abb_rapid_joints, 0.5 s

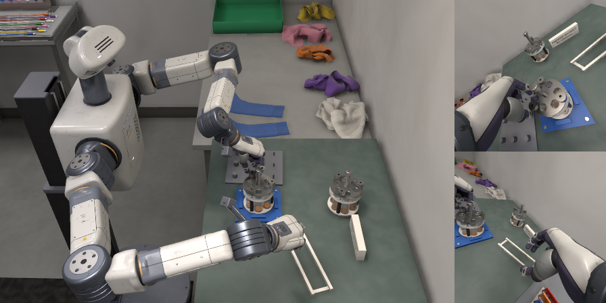R joints 107 76 -96 87 125 -62 -23, 559 -374 183, 0 31 -95, 82 54 18, 38, tips 14 20 125, 24 73 125, 6 73 125, -10 40 66, -22 39 60. L joints 101 8 -92 106 65 -99 107, 491 -58 113, 0 0 -100, -98 -21 0, 2, tips 1 -35 124, 29 -59 126, 7 -45 71, -10 -41 64, -22 -40 58. Torso joints 617. Camera 495 -1082 1069, -6 76 -65, 100 4 -4
T_ROB_R: MoveAbsJ [107.1,75.5,-96.3,87.4,125.2,-61.7,-23.1], vmax, fine, tool0;
T_ROB_R: g_MoveTo 38.2;
T_ROB_R: Set_thumb [14.4,20.0,124.8];
T_ROB_R: Set_index [23.8,73.2,125.4];
T_ROB_R: Set_middle [6.4,73.3,125.1];
T_ROB_R: Set_ring [-10.0,40.3,65.8];
T_ROB_R: Set_little [-21.6,38.9,59.6];
T_ROB_L: MoveAbsJ [100.7,8.2,-91.6,105.5,64.8,-99.2,107.1], vmax, fine, tool0;
T_ROB_L: g_MoveTo 1.9;
T_ROB_L: Set_thumb [1.0,-34.9,124.5];
T_ROB_L: Set_index [28.9,-58.8,125.5];
T_ROB_L: Set_middle [6.7,-44.8,71.2];
T_ROB_L: Set_ring [-10.0,-40.8,64.4];
T_ROB_L: Set_little [-21.7,-40.0,57.9];
Set_torso [617.4];

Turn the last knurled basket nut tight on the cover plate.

T_ROB_R: Set_thumb [14.0,19.5,124.3];
T_ROB_R: Set_index [23.9,73.4,125.3];
T_ROB_R: Set_middle [6.4,74.0,125.2];
T_ROB_R: Set_ring [-10.0,40.3,65.7];
T_ROB_R: Set_little [-20.9,39.5,59.0];
T_ROB_L: MoveAbsJ [100.6,8.2,-91.6,105.6,64.7,-99.2,107.1], vmax, fine, tool0;
T_ROB_L: g_MoveTo 10.7;
T_ROB_L: Set_thumb [16.7,-30.2,123.6];
T_ROB_L: Set_index [14.8,-63.1,124.7];
T_ROB_L: Set_middle [6.6,-44.8,70.5];
T_ROB_L: Set_ring [-10.1,-40.8,64.4];
T_ROB_L: Set_little [-21.4,-40.0,58.0];
